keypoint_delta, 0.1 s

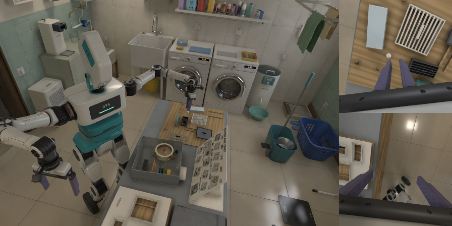R -405 835 507, 0 100 0, -98 0 17, 128. L 226 1027 1404, -1 100 -1, 24 0 -97, 23. Base. Camera 1105, 4 61 79, 100 -7 0

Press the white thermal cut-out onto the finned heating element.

R500500500 L505512523502500501501500500 B500500500
